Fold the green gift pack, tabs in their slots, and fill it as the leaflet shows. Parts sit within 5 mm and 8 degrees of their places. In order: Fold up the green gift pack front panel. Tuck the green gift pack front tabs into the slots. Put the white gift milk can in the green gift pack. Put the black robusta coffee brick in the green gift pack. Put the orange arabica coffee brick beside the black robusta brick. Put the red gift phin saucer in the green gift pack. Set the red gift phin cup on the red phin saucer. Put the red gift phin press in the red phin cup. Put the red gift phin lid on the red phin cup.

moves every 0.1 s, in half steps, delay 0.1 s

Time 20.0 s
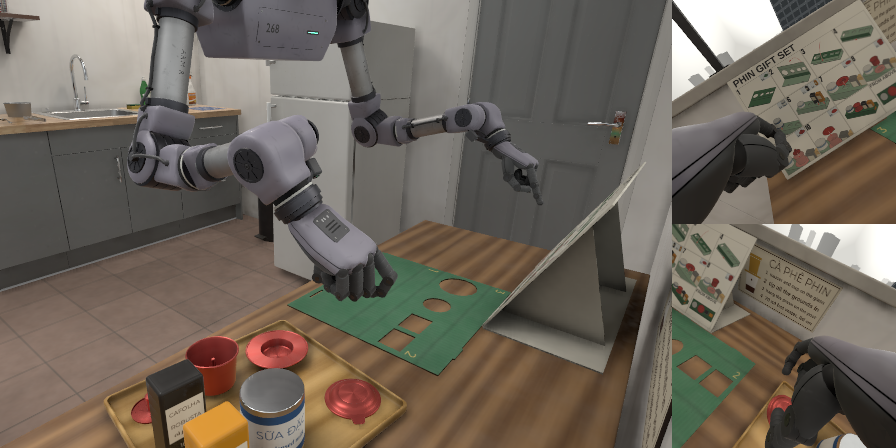C520 R513579384509598519588502452025t515518611i523572609m505544574r489540566l473538559e431545442 L607576502502598481436516575000t533422595i526394624m505460564r489462559l473464555e525543575

R602552507486466505500t501505497i500495498m500500499r500500499l500500499 L419548448497576472500
R603550515484464507500t500499499i500501500m500501500r500500501l500501500 L427552437497574468500
R599546527482460509500t500501500i500501500 L434556423496570464500
R600542537480456511500t499498500i500504501m500500501r500500501l500500501 L438558409494570462500
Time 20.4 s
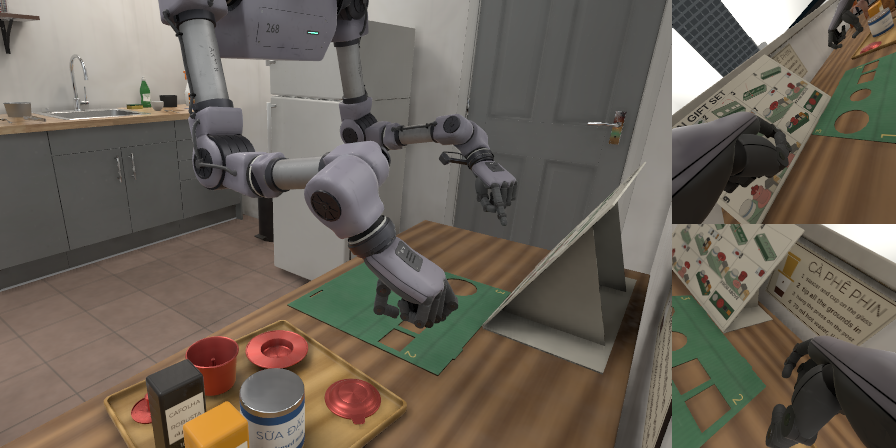C520 R532589386501599512596502474023t516519608i523571609m505544574r489540566l473538559e451544444 L593585491512596476482526595000t533422595i526394624m505460564r489462559l473464555e519545572

R590536540480454511500 L441552397494568462500
R582532544480454511500 L441544387494566464500
R566526539482462509500 L445532388493556468500
R552520534486468507500 L453522404493546474500
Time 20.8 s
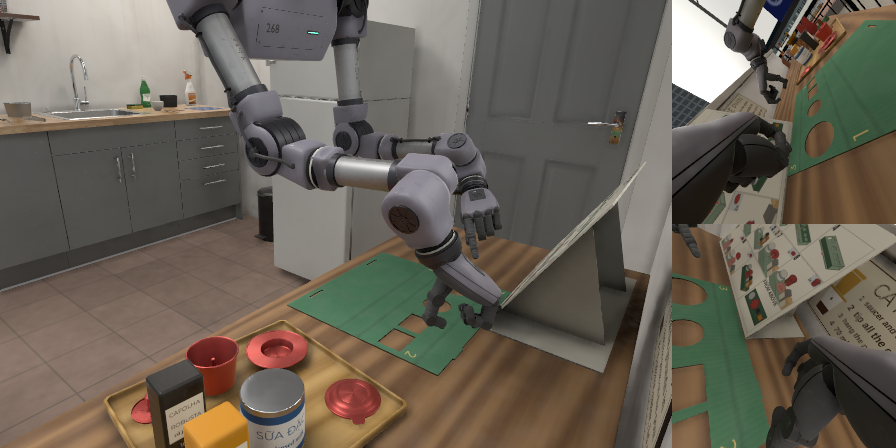C520 R553597395490599495599510509026t515518608i523574609m505544574r489540566l473538560e477535448 L579596465524589462540527588000t533422595i526394624m505460564r489462559l473464555e513548547

R535514528490476506500 L463514430495534482500
R523506517494484504500 L476506453498522490500
R510504510 L489502476498512496500
R502502502498498500500
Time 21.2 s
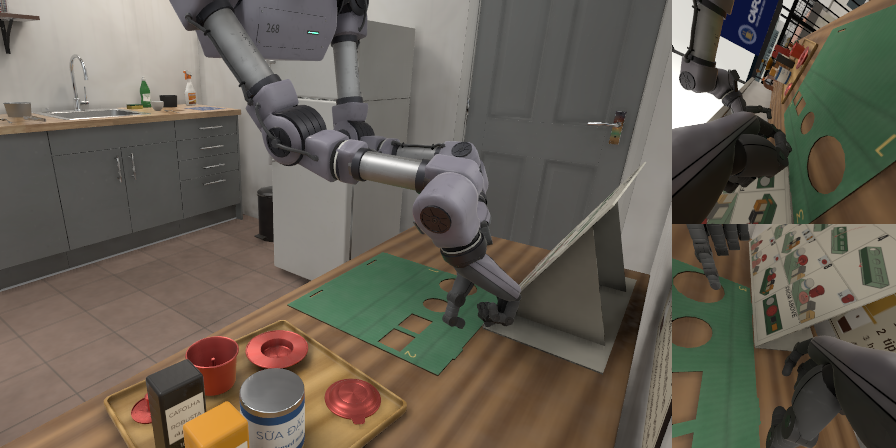C520 R558599399488599489597514521026t515518608i523574609m505544574r489540566l473538560e482532449 L574598454525586455557524578000t533422595i526394624m505460564r489462559l473464555e513547538

L500500500500500500500
L500500502
hold
hold
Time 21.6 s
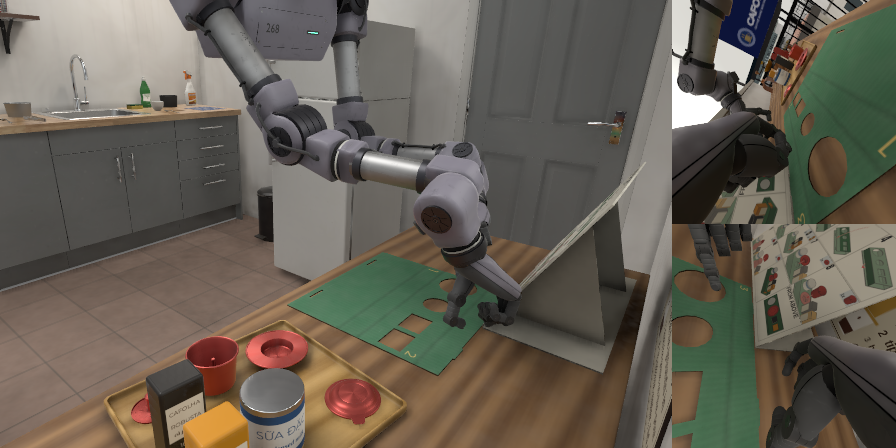C520 R558599399488599488597514521026t515518608i523574609m505544574r489540566l473538560e483531449 L574598454525586455558525578000t533422595i526394624m505460564r489462559l473464555e513546537

hold
hold
L500502502
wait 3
R494510504 L494512502
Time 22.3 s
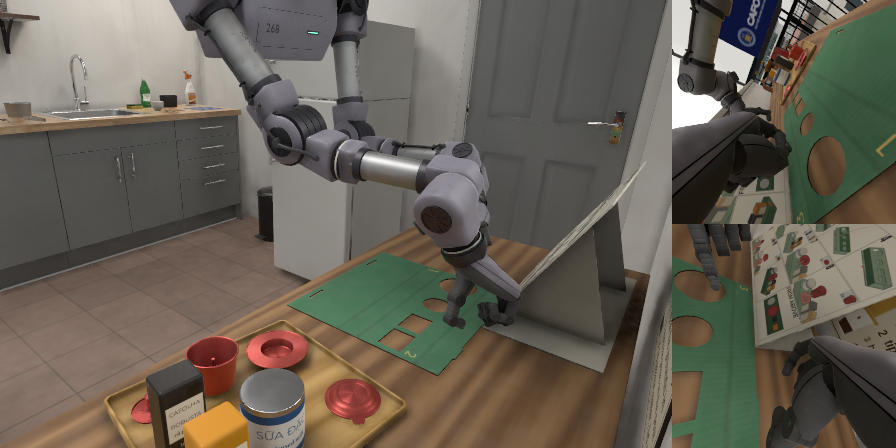C520 R558599399488599488597514521026t515518608i523574609m505544574r489540566l473538560e483531449 L574598454525586455558525578000t533422595i526394624m505460564r489462559l473464555e513547538

R488524507 L490526504
R482540511 L482542511
R482546511 L481552513500498500500
R488540507 L484552511
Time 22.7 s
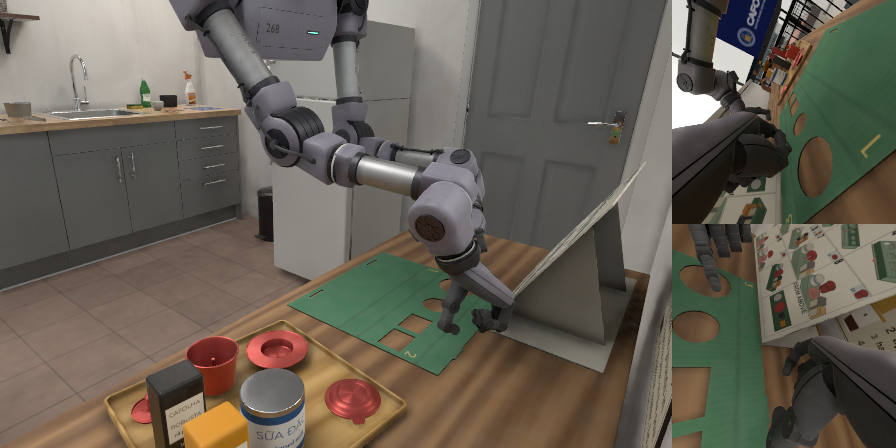C520 R556605401488599488597514521026t515518608i523574609m505544574r489540566l473538560e481533450 L571605456525586455557525578000t533422595i526394624m505460564r489462559l473464555e512547539

R494528502 L492544508
R500514498 L500534506
R500508500 L500536510
L496538508i500500499
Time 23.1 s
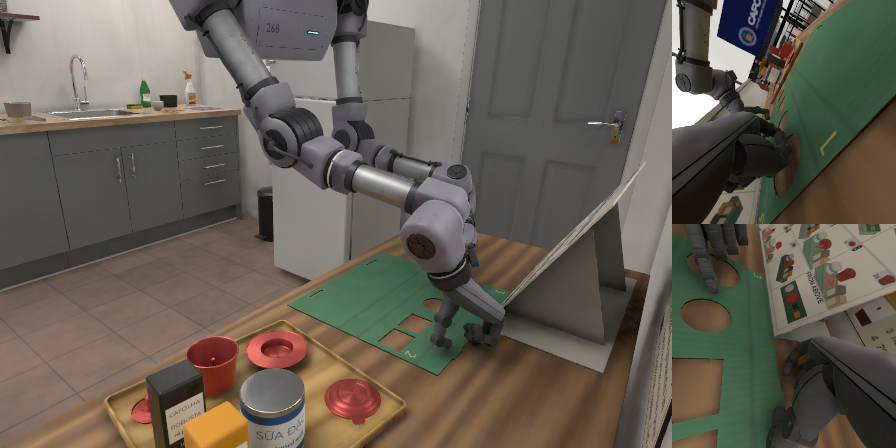C520 R555611401488599488597514521025t515518608i523574609m505544574r489540566l473538560e481533449 L571612457524585453557527578000t533422595i527387621m505460564r489462559l473464555e514547540

Ri500501501 L492536506i500505501
L490532504i499505501
Li499508502
R494504498i500502501 Li499507501
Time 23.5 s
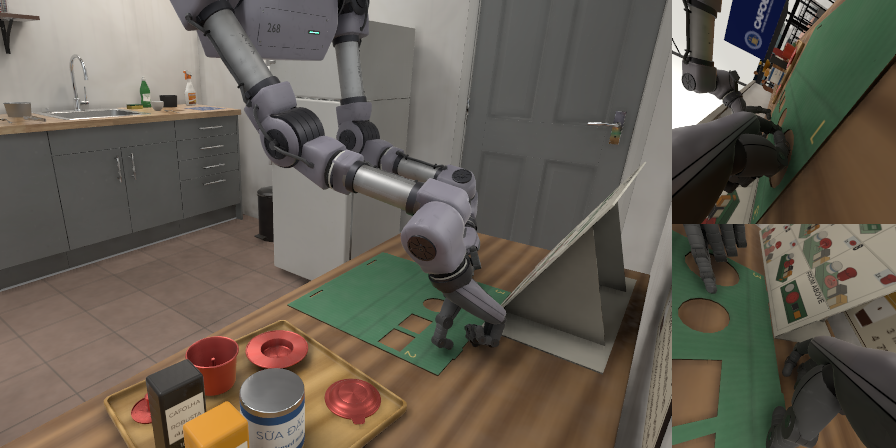C520 R555611401489599488597514521025t515518608i523573609m505544574r489540566l473538560e481533449 L571613458523584451556530577000t532421593i527383619m505460564r489462559l473464555e516547541

Lt501502503i499507501
Ri500503502 Lt501504504i500505500
R492502500 L486526503i499508502
R486502505i500503502 Lt501505506i499510503
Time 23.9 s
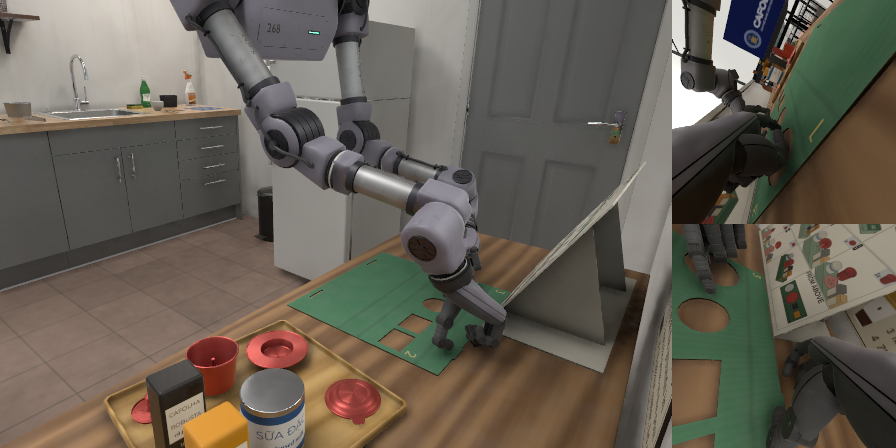C520 R555611401489599489597513521025t515518608i523573609m505544574r489540566l473538560e481533449 L572614458523585452556529578000t532419591i528380616m505460564r489462559l473464555e516547541

R480504509 Lt501506507i499513505
R479506513i500502501
R480506511i500502501 Lt501507507i499513506
R484506509 Lt502507508i498514507
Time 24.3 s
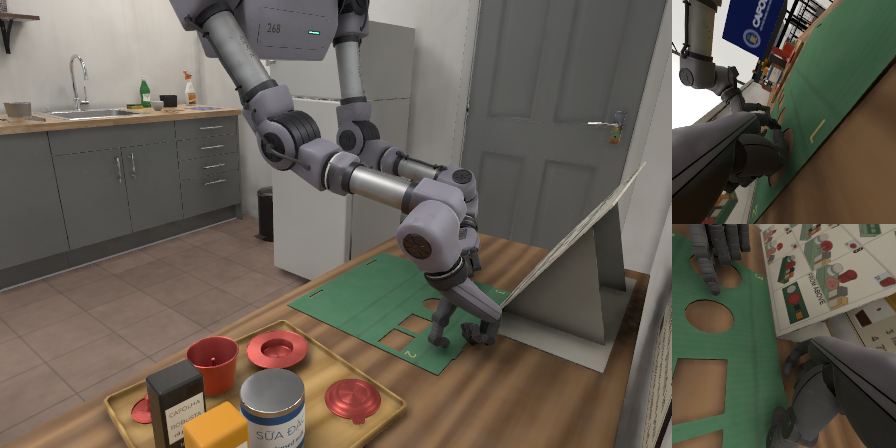C520 R553610403489599488597513521026t515518608i523575610m505544574r489540566l473538560e478535452 L571613458523585452556529578000t532419591i527381615m505460564r489462559l473464555e516547541

Lt502508508i498515507
R488508509502498502500 Li498516507
Ri500499500 Lt502508508i498516507
Li498516507
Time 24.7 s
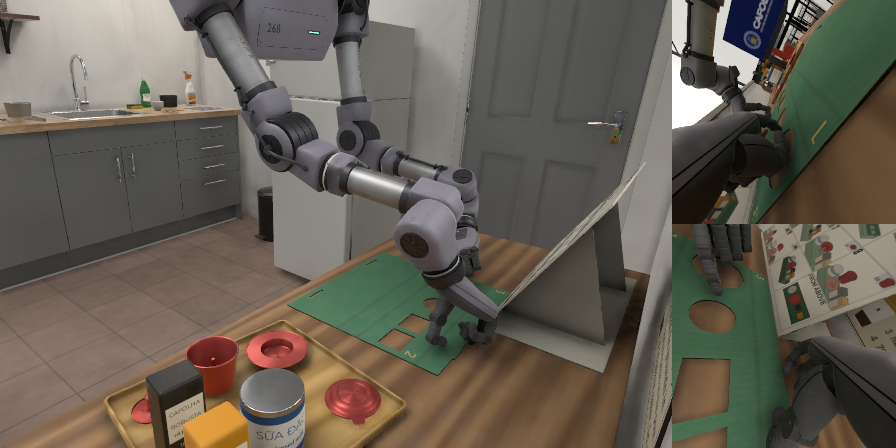C520 R553610402489599488597513521027t515518608i524577610m505544574r489540566l473538560e478535452 L571613457522585452557529577000t532421593i527383617m505460564r489462559l473464555e516547541

Ri500498500 Li498517507
R488506509 Li498517507
Ri500497500 Lt502507507
R488504509 Li498518507
R488502509i500496499 Li498519507
R490500508i500495499 Li498521507
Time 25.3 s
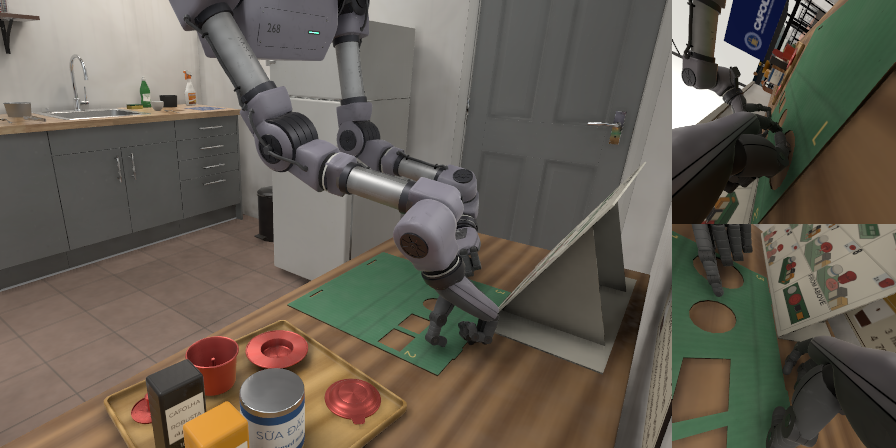C520 R553610402489599488597513521027t515518608i524577611m505544574r489540566l473538560e478535452 L571613457522585451557530577000t533422594i527384619m505460564r489462559l473464555e516547541

R492498508 Li498522507
R494496506i500495498 Li498523508
R494496504i500495498 Li498524508
R500500500i500494498 Li497526508
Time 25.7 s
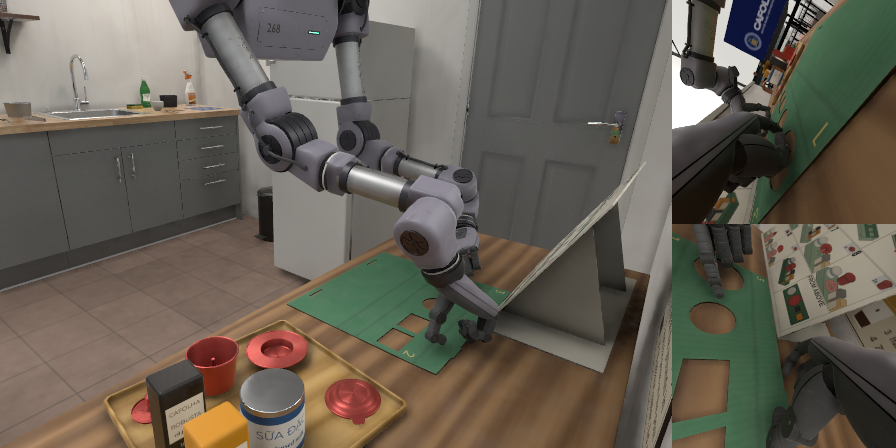C520 R553609403489599488597514521027t515518608i524576611m505544574r489540566l473538560e478535452 L571613457522585451557530577000t533422595i527384619m505460564r489462559l473464555e516547541

R508504494i500499499 Li497526507
R508508492i500502500 Li497527507
R500512498i500503501
R490512506 Lt502505504i497527506
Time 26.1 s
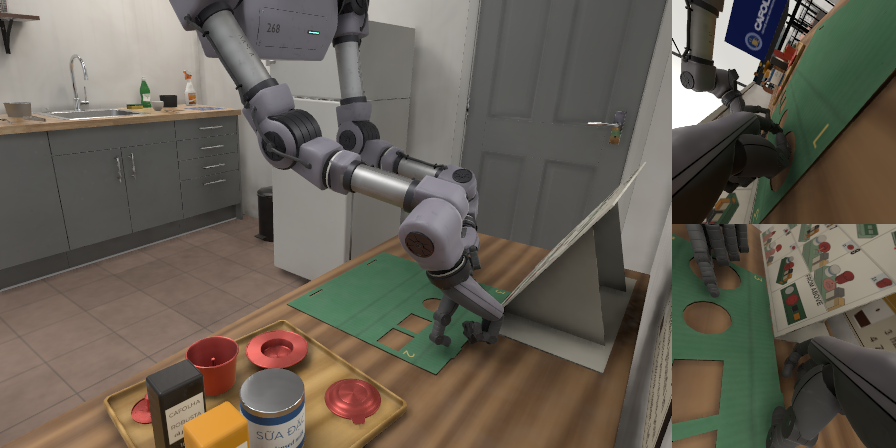C520 R554610401489599489597514522025t515518608i523573609m505544574r489540566l473538560e480533450 L571613457521584451557530577000t533423596i527386620m505460564r489462559l473464555e516547541

R486504509 Lt502504504i497527506
R482504511 Lt502504503i497528506
R484504511i500501500 Lt501503503i497527506
R488500509 Li497528506
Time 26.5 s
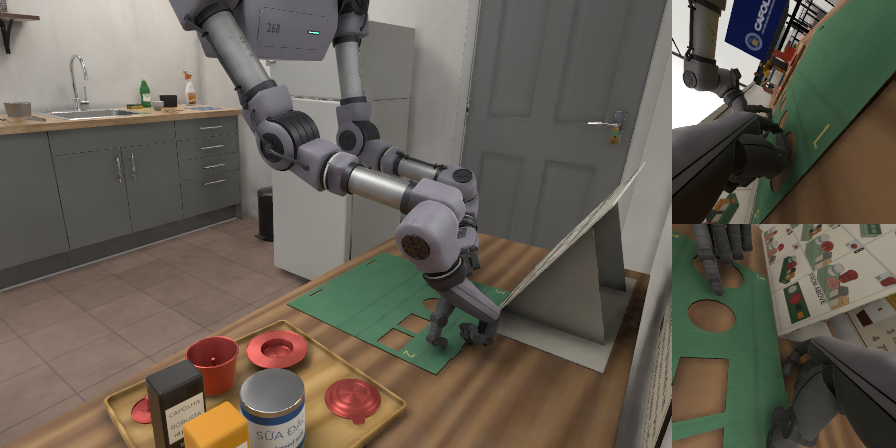C520 R553610402489599489597513522025t515518608i523574610m505544574r489540566l473538560e478535451 L571613457521584451557530577000t533424596i527386620m505460564r489462559l473464555e516547541

R492496508 Lt501502502i497529506
R496492508 Li497530506
R500490510i500498499 Li497531506
R503486512 Lt501501502i497531506
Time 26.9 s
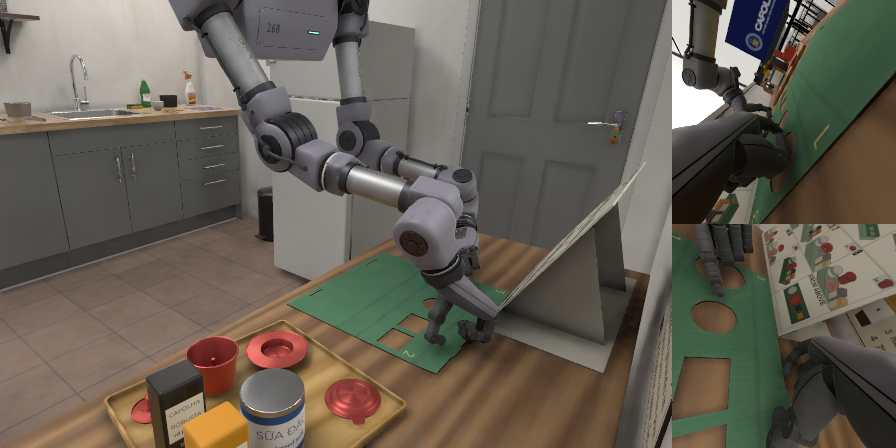C520 R552609402488599488597514521027t515518608i524576611m505544574r489540566l473538560e478535452 L570613457521584451557531577000t533424596i527387620m505460564r489462559l473464555e516547541

R503482512i500497498 Lt501501501i497531506
Ri500497498 Li497532506
R503492512 Lt501501501
Ri500496497 Lt501500501i497533506
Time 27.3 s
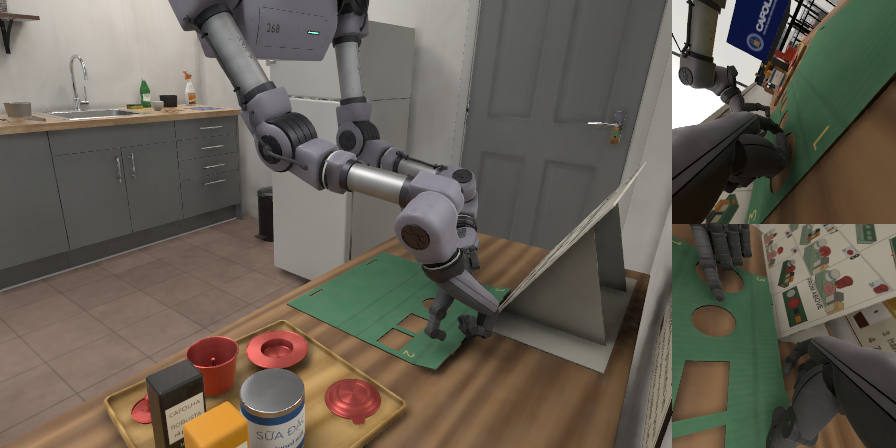C520 R552607403488598488597515521027t515518608i524576611m505544574r489540566l473538560e478535453 L570613457521584450556531576000t533423596i527387620m505460564r489462559l473464555e516547541

Lt501500500
Ri500496496
R501486514502496498500 Li497534506
R497480520i500496495
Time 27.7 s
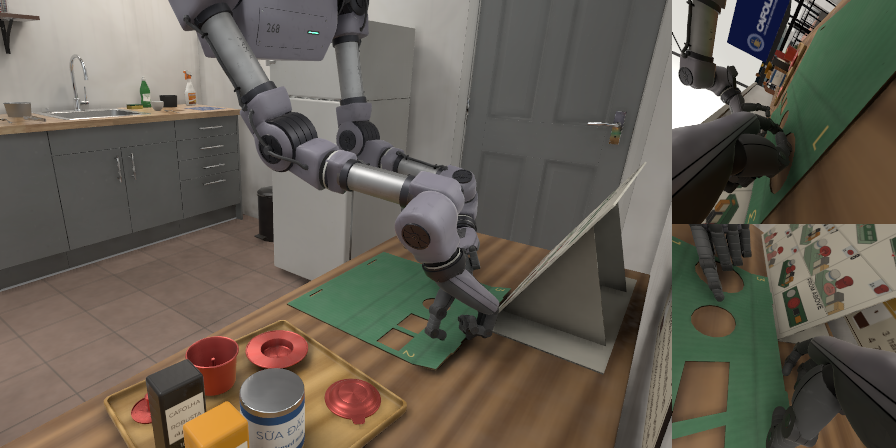C520 R552607403488598487596515522026t515518608i523576611m505544574r489540566l473538560e478536453 L570613457521584450556532576000t534423595i527388620m505460564r489462559l473464555e516547541

R493478526508490496500i500495495
R494482532514486491500 Lt499500500
R494490536519486487500
R494500538523490485500
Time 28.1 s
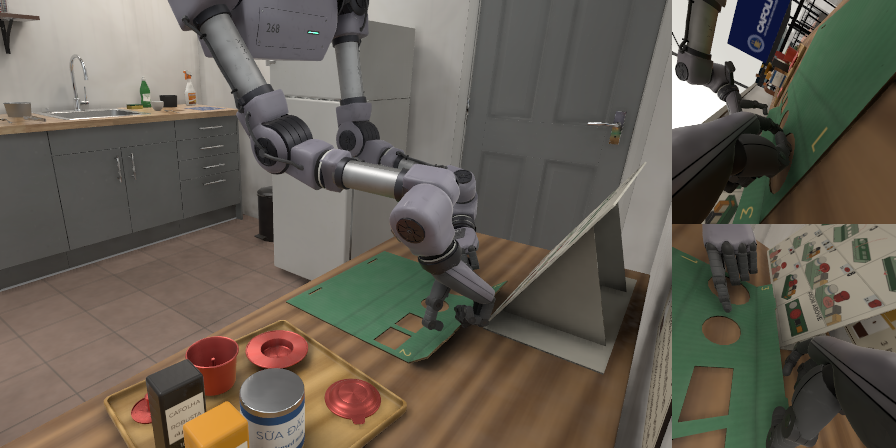C520 R551604406492599491596510528026t515518608i523574609m505544574r489540566l473538560e476537455 L570613457521584449557532576000t533422595i527387620m505460564r489462559l473464555e516547541

R492506538527492485500
R492510542527492485500
R490512547527494487500
R486516545524494489500i500501501
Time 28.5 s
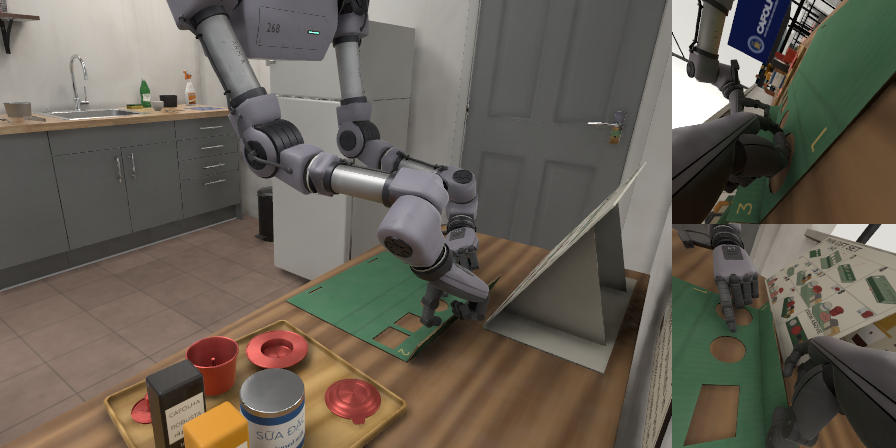C520 R552604412504600508595494532024t515518608i523570606m505544574r489540566l473538560e472539452 L570613457520584449557532576000t533422595i527387620m505460564r489462559l473464555e516547542

R484518545520494491500i500503503
R482518543516494495500i500503504
R480518539510496502500i500503503
R478522537504496508500i500502503
